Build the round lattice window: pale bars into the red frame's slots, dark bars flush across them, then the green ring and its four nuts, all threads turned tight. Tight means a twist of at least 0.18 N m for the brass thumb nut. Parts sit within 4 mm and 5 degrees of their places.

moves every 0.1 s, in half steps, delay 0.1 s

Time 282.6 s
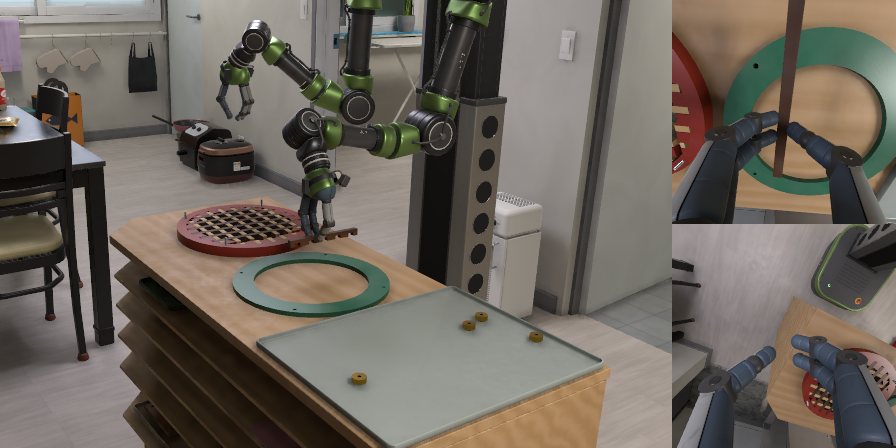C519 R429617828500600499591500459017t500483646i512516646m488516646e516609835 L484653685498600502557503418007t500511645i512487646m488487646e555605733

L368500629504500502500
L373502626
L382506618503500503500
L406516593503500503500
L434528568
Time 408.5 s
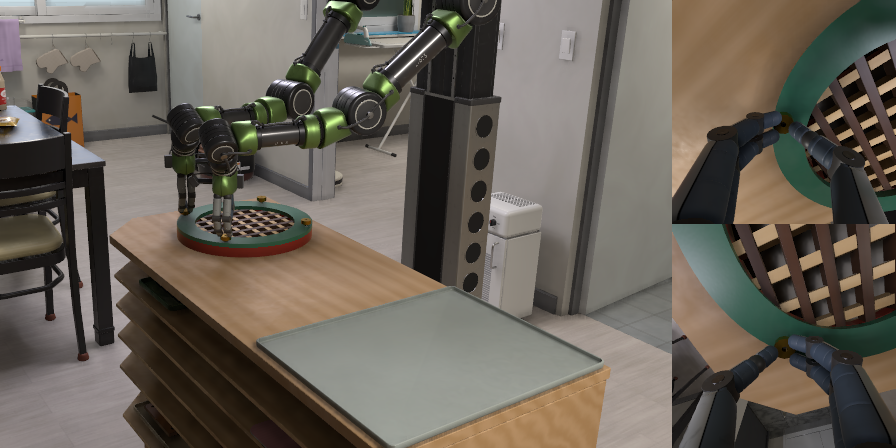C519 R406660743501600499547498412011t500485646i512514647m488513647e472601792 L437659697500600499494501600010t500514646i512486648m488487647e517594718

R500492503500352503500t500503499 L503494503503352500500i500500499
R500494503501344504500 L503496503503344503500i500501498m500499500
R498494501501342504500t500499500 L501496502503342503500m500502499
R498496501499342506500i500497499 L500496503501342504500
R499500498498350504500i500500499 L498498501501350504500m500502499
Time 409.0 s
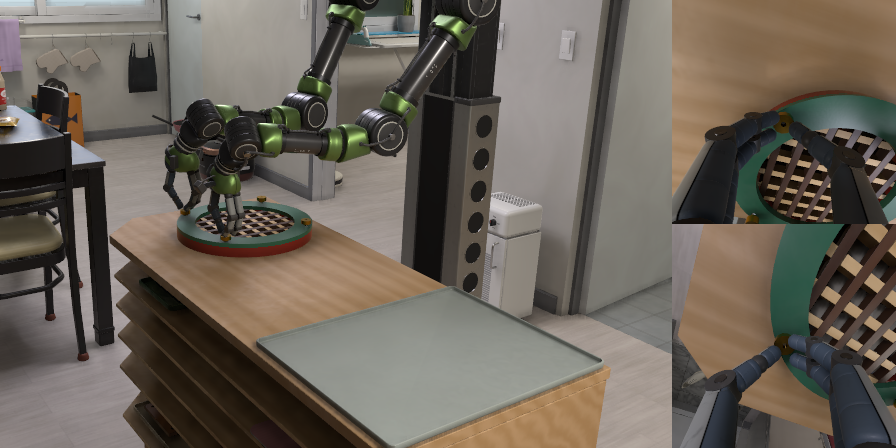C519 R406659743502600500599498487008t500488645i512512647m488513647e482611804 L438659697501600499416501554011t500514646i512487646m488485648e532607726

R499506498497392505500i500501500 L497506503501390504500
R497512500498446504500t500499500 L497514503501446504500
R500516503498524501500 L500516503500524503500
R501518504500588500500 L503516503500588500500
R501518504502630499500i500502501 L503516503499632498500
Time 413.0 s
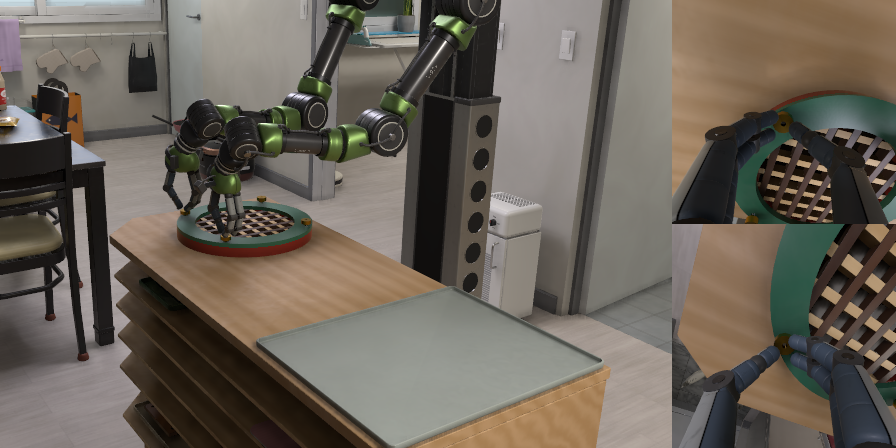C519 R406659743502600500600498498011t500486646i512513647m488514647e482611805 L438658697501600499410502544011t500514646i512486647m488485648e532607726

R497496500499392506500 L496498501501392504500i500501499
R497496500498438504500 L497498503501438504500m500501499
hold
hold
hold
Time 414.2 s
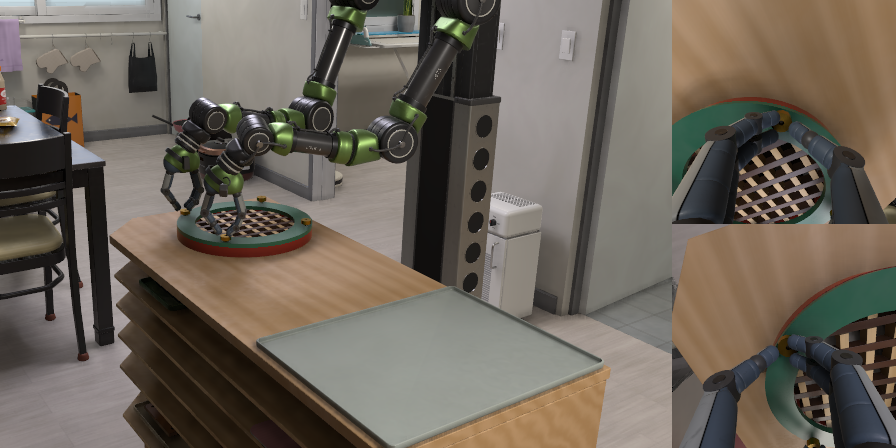C519 R405659743500600499591500542010t500486646i512512646m488513646e484613809 L437659697500600500400500499010t500514646i512487646m488488646e535610729

R501518502502632499500i500502501 L501516502500618500500
R498518501502652499500i500504502 L501514502500634500500i500499501
R498516501501658502500i500506502m500504502 L500514503501640502500m500497502
R500516503501660502500 L500514503501642502500i500498502m500496502
R500516503501660502500t500501499i500507503m500505503 L500514503503644500500
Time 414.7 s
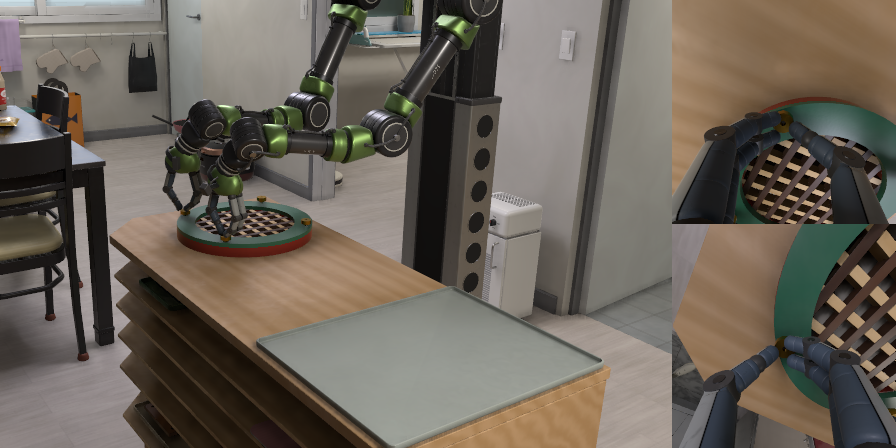C519 R406660743501600498589498455007t500485646i512509644m488510645e478606798 L438660698500600498430501571008t500514646i512488645m488489645e526602722

R500512503503654500500i500508504m500506503 L500512503503636500500i500498503m500495503
R500504503504612499500i500509504m500507504 L501504504504600499500
R498496504504558499500i500511505m500508505 L499496506504552499500i500497503m500495503
R498494501503478500500i500511505m500509505 L498494504503482500500m500495503
R497494500501414502500i500511504m500509504 L500494503501424502500i500496502
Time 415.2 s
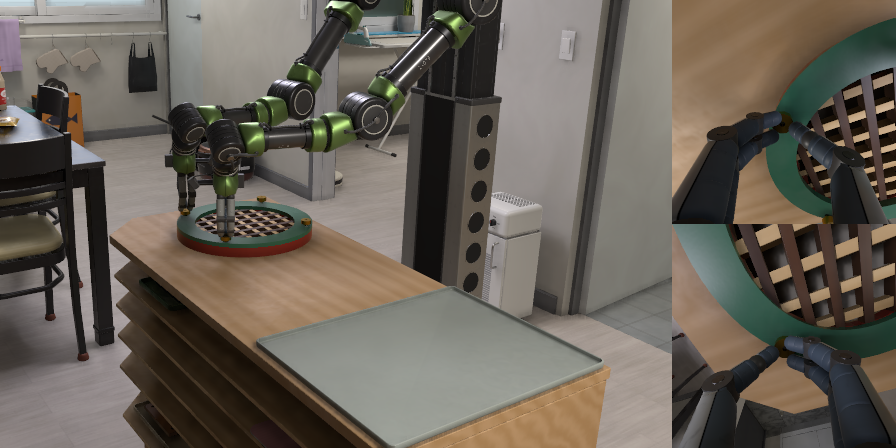C519 R406659744500600499532499405008t500486645i512511646m488510646e471599791 L438659698500600499491501600009t500514646i512488647m488487647e518594718

R502496499501370502500i500509503m500508503 L501494502501384502500
R503496500500350503500m500499499 L504496502501366502500
R504498502500344503500i500505502m500496498 L501496502501360502500i500501499m500500499
R501496502498342504500i500496498 L501496502501360502500m500502499
R498498501498342504500i500493497m500497498 L498496501501360502500m500503498
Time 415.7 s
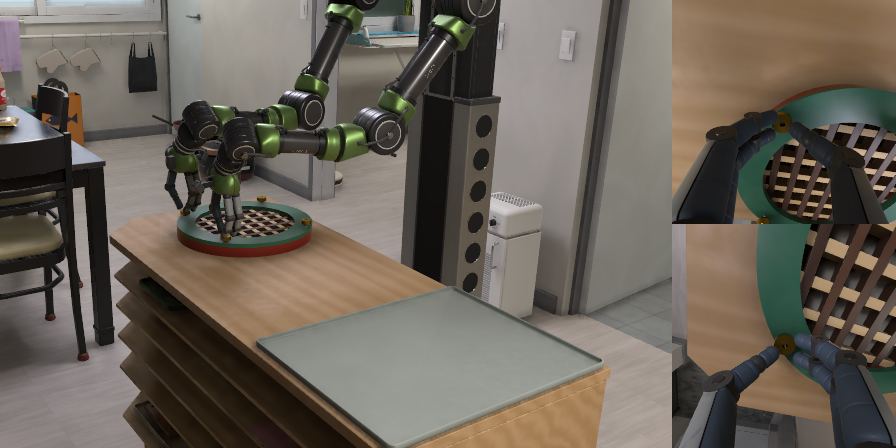C519 R406659743502600499597498476014t500486645i512520649m488515648e481610802 L438659697501600499417501556012t500514646i512486648m488485648e530606725

R497498500499350506500 L497498500501368504500i500501499
R497506500499392506500i500496499 L497506500501404504500
R499512498498446504500 L498514501500452503500
R501516502498524501500 L503518503498520501500
R501520504500588500500 L503516503500578500500
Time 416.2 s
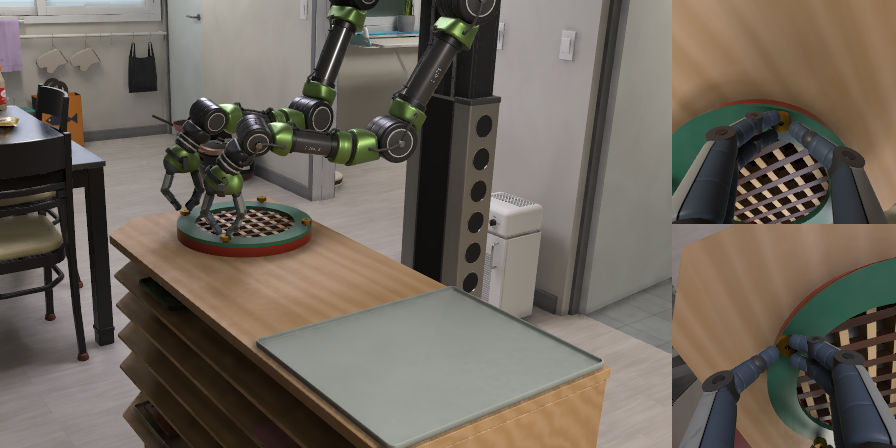C519 R405659743500600500591500541011t500486645i512514646m488513646e484613809 L437659697500600500400500501010t500514646i512487646m488487646e535609729

R500518503499632498500 L503516503500616500500
R498518501500652500500m500501501 L500514503500634500500i500499501
R498516501501658502500m500502502 L500514503501642502500m500497502
R497516503503660500500 L500514503503644500500i500498502
R498516504503662500500t500500501i500504503m500503503 L500514503504646499500m500496503
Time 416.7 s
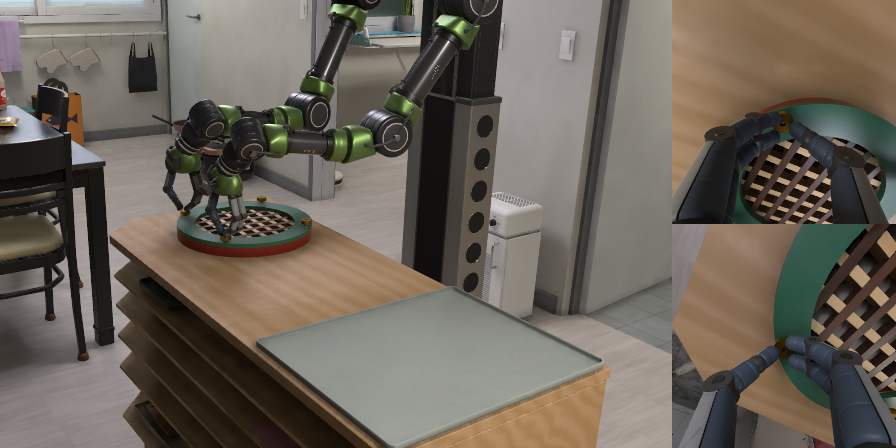C519 R406660743501600498590498456007t500486645i512510645m488511645e478606798 L438660698500600498429502571008t500514646i512488645m488489645e526603722

R498514504503654500500m500504503 L501512504504638499500i500497503
R498506504506614501500i500506504m500505504 L499504506504602499500m500495503
R498498504506558501500m500506503 L499496506506552501500i500496503m500494503
R497496503504482502500i500507504m500506503 L499494506504482502500i500495503
R497496503501416502500i500507503m500507503 L498492504503424500500i500495502m500495502
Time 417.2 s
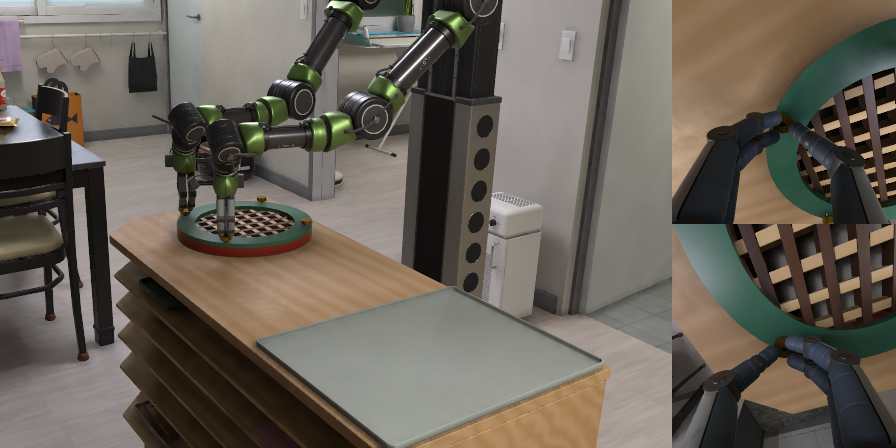C519 R406659743501600499536498407008t500486646i512511646m488511646e471599791 L438659698500600499488501599009t500514646i512488647m488487647e518594718

R498496501500372503500i500507503m500507503 L500494503501386502500
R501496502501352504500m500500499 L503494503503368500500i500498500
R503498503501344504500m500497498 L503494503503362503500i500501499m500499500
R503498503501342504500i500500499 L501494502503360503500i500502499m500502499
R500496503499342506500i500497498 L501498502501360504500i500502499m500503499
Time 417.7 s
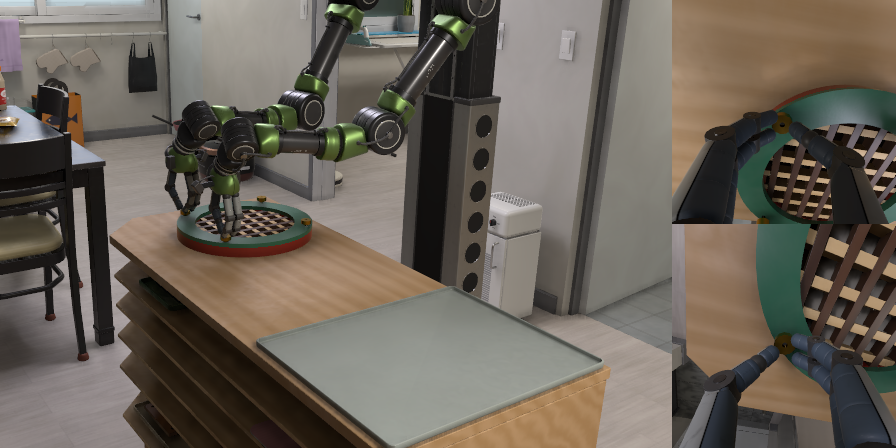C519 R406659743502600499594498466013t500486646i512517649m488514647e481610802 L437659697501600499423501564012t500514646i512485648m488484648e530606725

R497498500499350506500i500496498 L498500501500368503500m500503499
R497506500498392507500 L498506501500404503500
R497512500498446504500 L497512503500452503500
R498516501498524501500i500498499 L501518502501520502500
R500518503500588500500 L501516502500578500500
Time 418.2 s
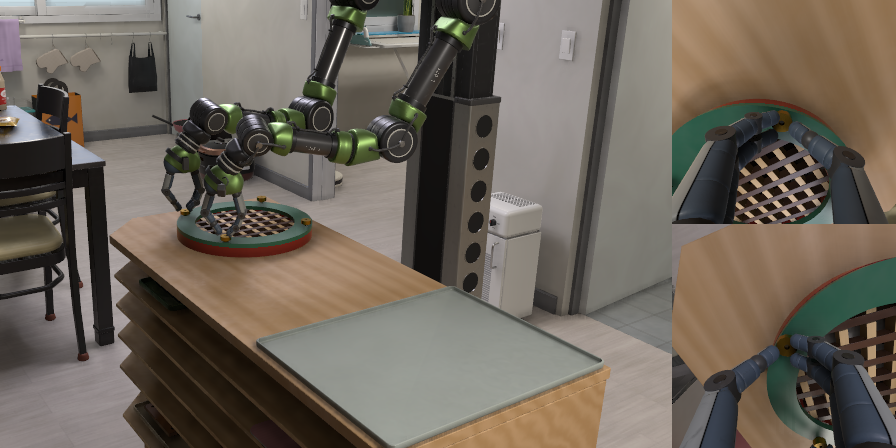C519 R406659743500600499592500538011t500486646i512515648m488513646e484613809 L437659697500600500400500503010t500514646i512487647m488487647e535610729

R498518504502632499500i500497499 L501516502500616500500
R498516504503652500500 L500516503500634500500
R498516504503658500500t500500499i500498499m500502502 L498514504501642502500
R498516504503662500500m500502503 L499512506503644500500i500498502
R499514506503662500500m500503503 L499512506504646499500
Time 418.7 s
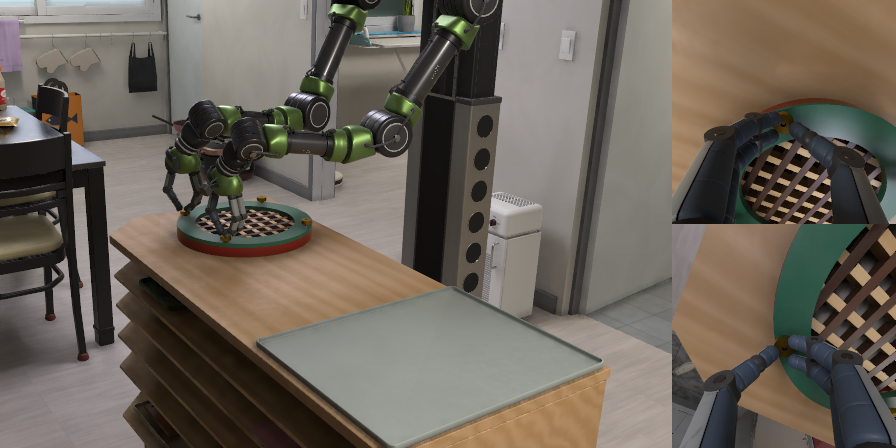C519 R406660743502600498590498456010t500485646i512513646m488511644e478606798 L438660697500600498429502571009t500514646i512488645m488488647e526603722

R499512506506654501500m500504504 L499510506504638499500i500498503
R499504506506614501500m500505504 L499502506506602501500
R499496506506558501500t500502500i500501501m500506505 L501494507506552501500i500497504
R499494506504480502500t500503500m500507505 L499492506504482499500i500496504
R498494504503416500500m500508505 L499490506503426500500
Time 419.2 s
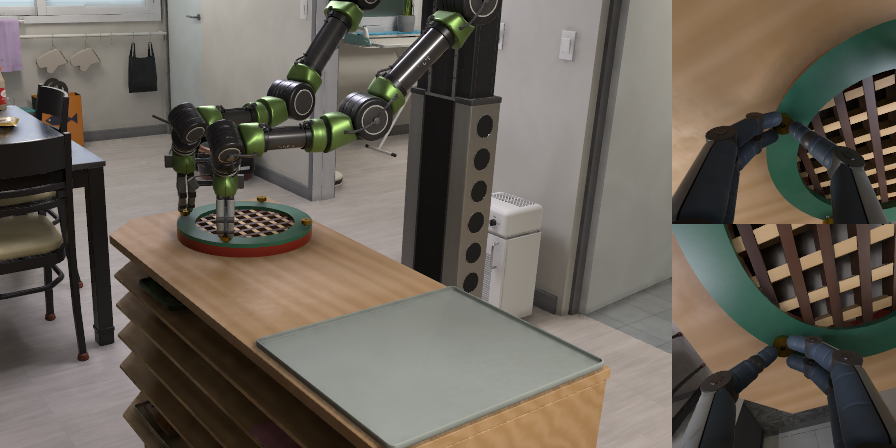C519 R406660743500600498533498406009t500485645i512512646m488509646e471599791 L438660697499600499491501600009t500514646i512489646m488487647e518595718

R500494503501372502500t500501500m500509504 L500492503503386500500i500495503
R500496503503352503500m500510503 L503494503503368503500i500494502
R500494503501346504500t500499500m500501498 L503496503503362503500i500497500
R500496503501342504500i500498499m500497497 L503496503503360503500i500501498
R500496503499342506500i500498499 L500496503501360502500
